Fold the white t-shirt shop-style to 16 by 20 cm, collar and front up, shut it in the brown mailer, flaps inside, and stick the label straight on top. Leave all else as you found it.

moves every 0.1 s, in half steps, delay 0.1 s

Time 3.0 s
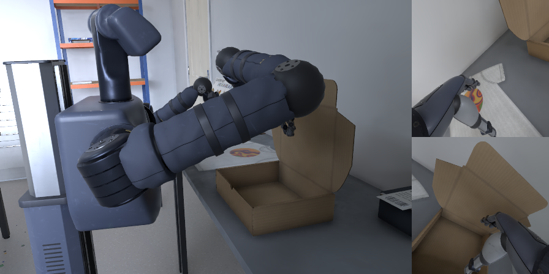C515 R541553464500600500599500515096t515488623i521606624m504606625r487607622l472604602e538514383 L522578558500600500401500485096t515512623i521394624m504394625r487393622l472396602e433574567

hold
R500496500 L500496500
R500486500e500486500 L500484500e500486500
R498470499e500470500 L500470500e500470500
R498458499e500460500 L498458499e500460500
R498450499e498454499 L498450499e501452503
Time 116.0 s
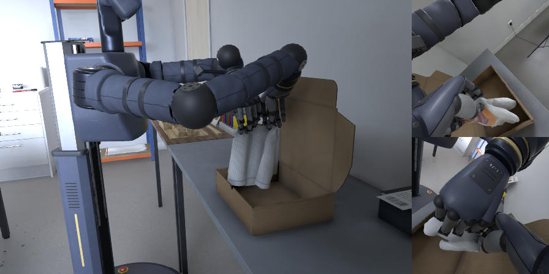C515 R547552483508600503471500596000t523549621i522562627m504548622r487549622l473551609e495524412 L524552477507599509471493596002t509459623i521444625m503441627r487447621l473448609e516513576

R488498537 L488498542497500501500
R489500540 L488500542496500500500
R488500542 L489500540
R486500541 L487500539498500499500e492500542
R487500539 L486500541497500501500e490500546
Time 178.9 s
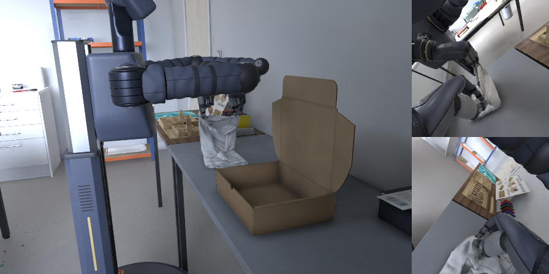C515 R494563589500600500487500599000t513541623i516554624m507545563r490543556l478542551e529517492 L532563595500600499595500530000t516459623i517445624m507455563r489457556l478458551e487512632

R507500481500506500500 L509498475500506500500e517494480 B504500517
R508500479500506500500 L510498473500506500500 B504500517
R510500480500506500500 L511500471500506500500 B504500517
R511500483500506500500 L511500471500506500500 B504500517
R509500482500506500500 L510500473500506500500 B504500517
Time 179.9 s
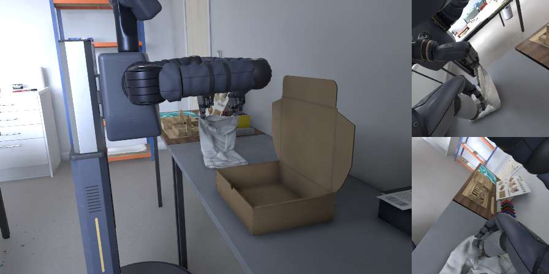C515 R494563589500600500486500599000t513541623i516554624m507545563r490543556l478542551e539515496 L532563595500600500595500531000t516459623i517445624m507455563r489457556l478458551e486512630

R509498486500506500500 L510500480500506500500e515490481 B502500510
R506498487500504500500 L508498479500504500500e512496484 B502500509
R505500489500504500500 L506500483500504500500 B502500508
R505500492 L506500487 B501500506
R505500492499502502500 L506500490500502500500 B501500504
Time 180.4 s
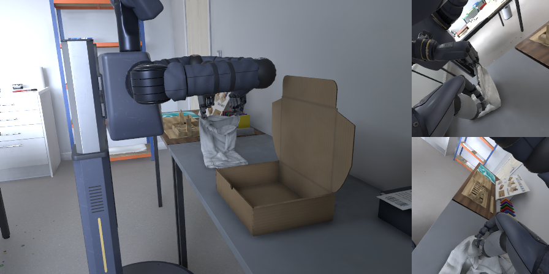C515 R495563589500600500488500599000t513541623i516554624m507545563r490543556l478542551e542515497 L533563594500600500595500530000t516459623i517445624m507455563r489457556l478458551e487511628

R504500493500502500500 L505498489500502500500 B501500502
R504500493500502500500 L504500490500502500500
R503500495500502500500 L504500493500502500500 B500500501
R502498497500502500500 L503500495
B500500502
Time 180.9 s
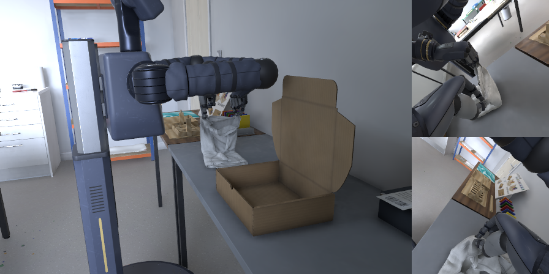C515 R496563588500600500489500599000t513541623i516554624m507545563r490543556l478542551e543515496 L534563592500600500596500529000t516459623i517445624m507455563r489457556l478458551e488511626

R501500498 L500500496500502500500 B500500503
R499500497 B501500504
R500500496500502500500 L500498496 B501500505
R500500496 L502500494 B501500506
R500500496 L501500491498502499500 B502500506
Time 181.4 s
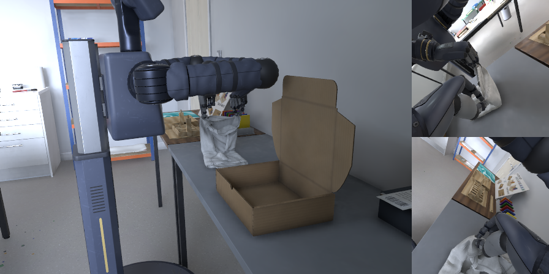C515 R495563588500600500489500599000t513541623i516554624m507545563r490543556l478542551e544515497 L533563593500600500596500529000t516459623i517445624m507455563r489457556l478458551e487511627

R502500494500502500500 L502500489 B502500507
R504500493 L504500490500502500500 B501500508
R504500490500502500500 L504500490500504500500 B501500508
R502498489500504500500 L503498488 B502500508
R504500490 L504498486500502500500 B502500508
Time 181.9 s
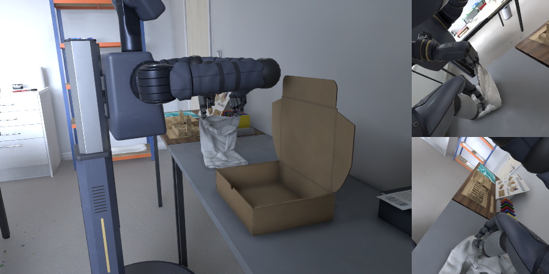C515 R495563588500600500488500599000t513541623i516554624m507545563r490543556l478542551e546515499 L533563593500600499596500529000t516459623i517445624m507455563r489457556l478458551e487511627

R505500492500504500500 L506500487500504500500 B502500508
R505500492 L506500487 B502500508
R503498492498502499500 L504500486500504500500 B502500509
R503500492500502500500 L504500486 B502500509
R504500490500504500500 L504500486500502500500 B502500508
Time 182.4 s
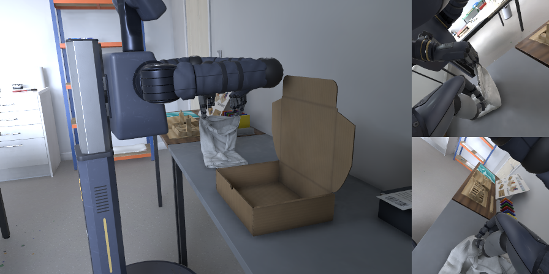C515 R495563589500600500488500599000t513541623i516554624m507545563r490543556l478542551e548515501 L533563593500600499596500530000t516459623i517445624m507455563r489457556l478458551e486512626

R506500490 L506500487500504500500 B501500508
R505500492500502500500 L506500487e508492488 B501500507
R504500490500504500500 L504498486500502500500 B502500507
R504500490 L505498489501504498500 B502500506
R504500493500502500500 L505500492 B501500506
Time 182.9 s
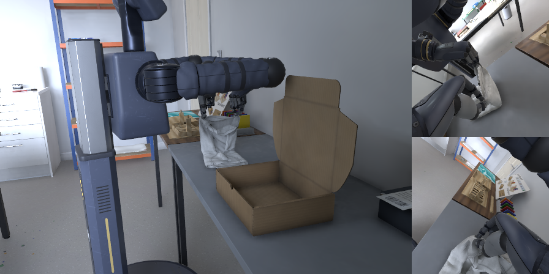C515 R495563588500600500488500599000t513541623i516554624m507545563r490543556l478542551e550515502 L533563593500600499595500530000t516459623i517445624m507455563r489457556l478458551e486511625

R503500495500502500500 L504500490500502500500 B501500505
R502498494500502500500 L502500489 B501500504
R503498495500502500500 L504500490500502500500 B501500503
R503500495 L504500493 B500500502
R502500497500502500500 L503500495500502500500 B500500502
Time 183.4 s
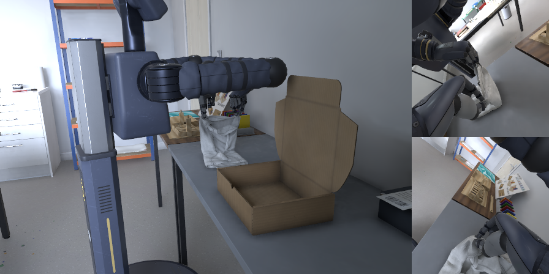C515 R495563588500600500489500599000t513541623i516554624m507545563r490543556l478542551e551515502 L533563593500600499596500529000t516459623i517445624m507455563r489457556l478458551e487511624

R502500497
L502498497
R501500498 L502500497
hold
hold
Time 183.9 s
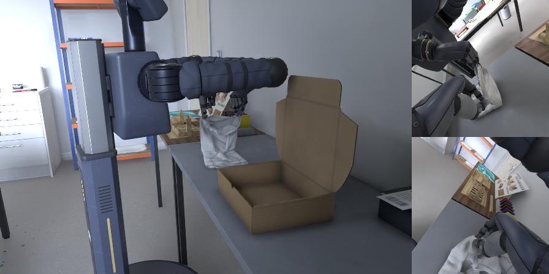C515 R496563588500600500489500599000t513541623i516554624m507545563r490543556l478542551e552515502 L534563592500600499596500529000t516458623i517446624m507455563r489457556l478458551e487511623

R500500500
hold
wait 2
Re500492500
Re498466499
Re497444498
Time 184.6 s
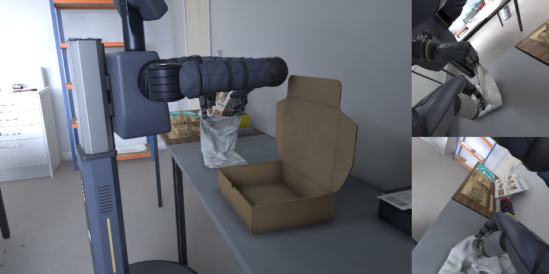C515 R496563588500600500489500599000t513541623i516554624m507545563r490543556l478542551e551511502 L534563592500600499596500529000t516458623i517446624m507455563r489457556l478458551e487511623

Re490434501
Re486436503
hold
Re496482500
hold
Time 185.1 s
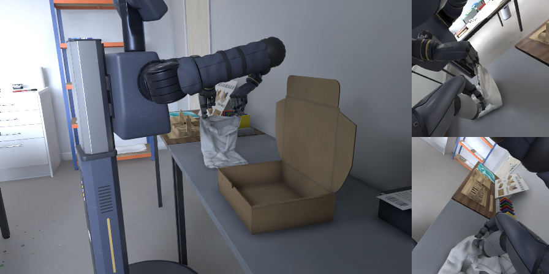C515 R496563588500600500489500599000t513541623i516554624m507545563r490543556l478542551e549499502 L534563592500600499596500529000t516458623i517446624m507455563r489457556l478458551e487511623

hold
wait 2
R498500506 L498502506
R494502513 L497502512500498500500e493490507
R492504521500498500500 L494504520500496500500e491484511
R489504524 L494504525500496500500e490488512
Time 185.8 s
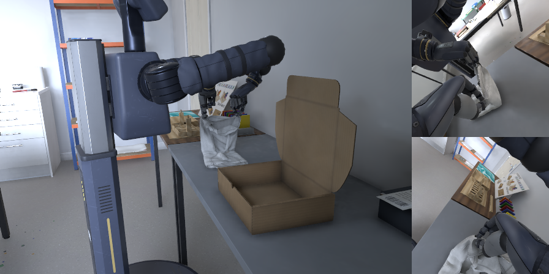C515 R495563590500600500489500599000t513541623i516554624m507545563r490543556l478542551e548499505 L533563594500600500595500530000t516458623i517446624m507455563r489457556l478458551e486510625

R490504527500498500500 L493504526500496500500
R490504527 L494504527500496500500
R490504527501498498500 L496504526502496501500e492494509
R490504527 L494504525502496501500e492492509
R488504526500498500500 L494504525500496500500e488490511
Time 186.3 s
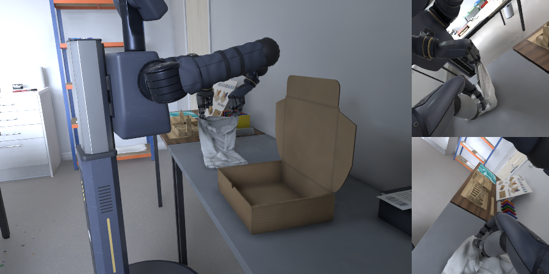C515 R492564597500600500487500599000t513541623i516554624m507545563r490543556l478542551e546500512 L532564601500600500594500533000t516458623i517446624m507455563r489457556l478458551e483508628

R488506526502498501500 L494506525500494500500e491492511
R492510523502498501500 L496508526500494500500e491498511
R496514521500498500500 L497514524500494500500
R496518521 L499518521500494500500
R494520520500498500500 L497520519500494500500
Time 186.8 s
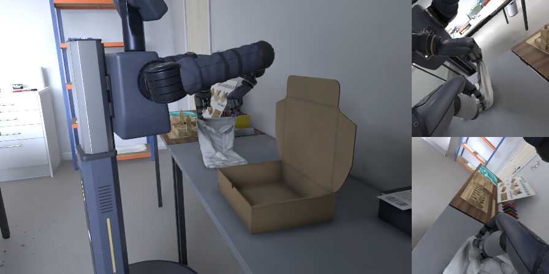C515 R490567604500600500485500599000t513541623i516554624m507545563r490543556l478542551e543503518 L530567608500600500592500539000t516458623i517446624m507455563r489457556l478458551e481509631

R495520518 L497520519500494500500
R495520518501498498500 L497520519500494500500
R495520518 L497520519500494500500
R497520519502498501500 L497520519500494500500
R494520520502496501500 L499520521500494500500
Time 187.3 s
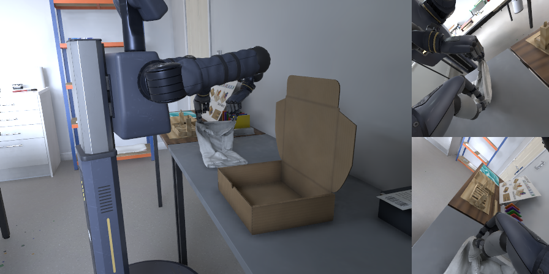C515 R489573609500600500484500599000t513541623i516554624m507545563r490543556l478542551e541507523 L530573613500600500590500544000t516458623i517446624m507455563r489457556l478458551e479512634

R495520518e492526516 L499520521501494498500
R495520518500498500500e494542513 L497520519501494498500
R494518520e495554511 L497520519500494500500e498506503
R495518518500498500500e495554511 L499518521500494500500e502496501
R497520519e491550511 L500518519500494500500e499508502
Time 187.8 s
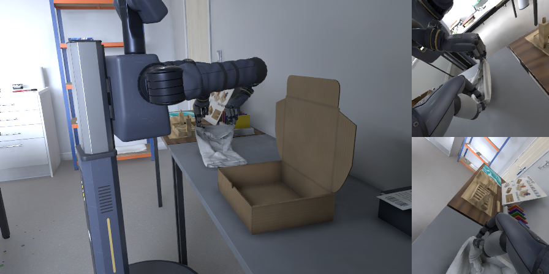C515 R488578615500600500481500598000t513541623i516554624m507545563r490543556l478542551e540519527 L529579619500600500587500549000t516458623i517446624m507455563r489457556l478458551e478514635

R495522518e489552510 L496522517500494500500e498516503
R495522518500498500500e487554509 L497520519500496500500
R497520519e486546510 L498520522500496500500
R495520518e484544511 L497522519
R495520518e482544510 L498520518500498500500
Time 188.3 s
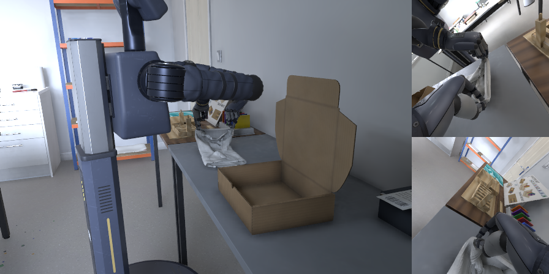C515 R487584620500600500480500598000t513541623i516554624m507545563r490543556l478542551e536532530 L529585625500600500585500553000t516458623i517446624m507455563r489457556l478458551e477519636

R495520518e482534510 L498518518
R495522518 L497522519501498498500t502480491
R495522518 L497522519501496498500
R495520518 L497520519
R495520518 L498520518500498500500
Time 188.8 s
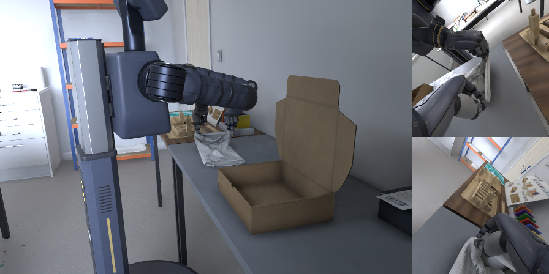C515 R486590626500600500480500598000t513541623i516554624m507545563r490543556l478542551e531538533 L528590630501600500583500555000t516458623i517446624m507455563r489457556l478458551e477522636

R495520518 L498520518502498501500
R495520518 L497520519502496501500
R495520518e481520512 L497520519
R497520519e477532509 L497520519500498500500
R495520518e477526509 L498520518500498500500
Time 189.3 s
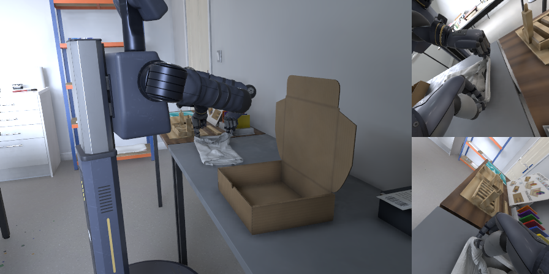C515 R485596631500600500480500598000t513541623i516554624m507545563r490543556l478542551e526544536 L527596636500600500582500557000t516458623i517446624m507455563r489457556l478458551e478526635

R496520517 L498520518500496500500
R495516516 L498516515
R497512512 L500512512
hold
R500502500 L499502502
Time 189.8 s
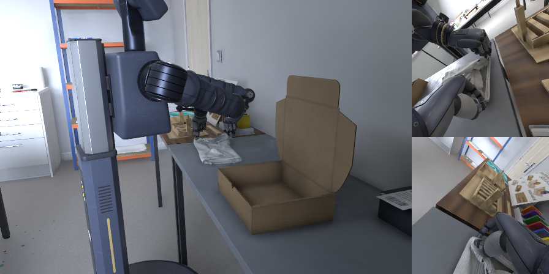C515 R484600635500600500480500598000t513541623i516554624m507545563r490543556l478542551e522546538 L527601640500600500581500559000t516458623i517446624m507455563r489457556l478458551e479529633

hold
hold
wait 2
Rt506524488i505477488m500500502r500500501l500500501 Lt502485493i503516492m500500501r500500501l501501501
Rt503506497i501494497m500500504r500497503l500500503 Lt500500499i500502498m500499504r500501504l501502503
Rt503488501i499511501m500500506r500497506l501498504 Lt499514501i498488501m499501506r501502508l500501505
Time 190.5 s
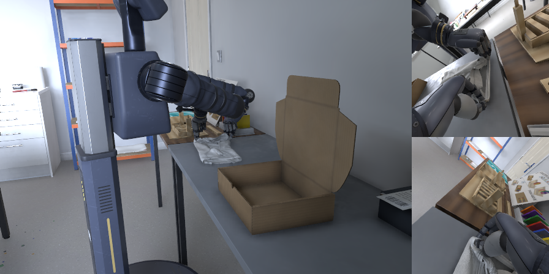C515 R484601635500600500480500598000t513540623i516555624m507545565r490542557l478542552e522546538 L527601640500600500581500559000t517459623i518445624m507455564r490458557l479459552e478529633

Rt502483502i498516502m499499509r500499505l501498506 Lt498518502i497485501m499502509r500501505l501502507
Rt502482502i499517502r500500504 Lt499516501i498485501m500503505l500501505
Rt500491501i499507501m500499504l500499504 Lt500507501i499494501m500501504r500500502
Rt500498500i500501500m500500502r500500502l500500502 Lt500502500m500499502l500500501
Rm500500501r500500502l500500501 Li500501500r500500502
